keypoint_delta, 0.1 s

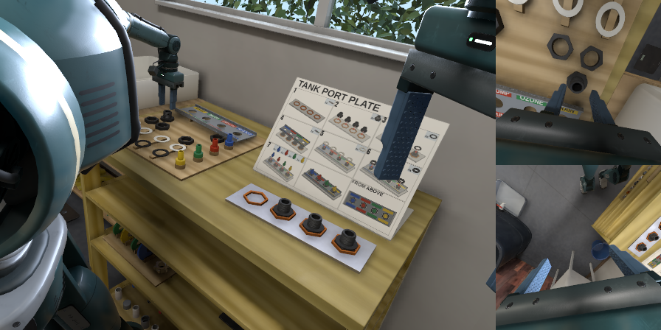R 148 116 193, 0 100 0, -21 0 98, 110. L -237 412 1187, 0 100 1, -80 -1 59, 45. Base. Camera 1341, 6 46 88, 99 -13 0

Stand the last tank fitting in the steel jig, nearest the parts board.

L501502500 B500500500
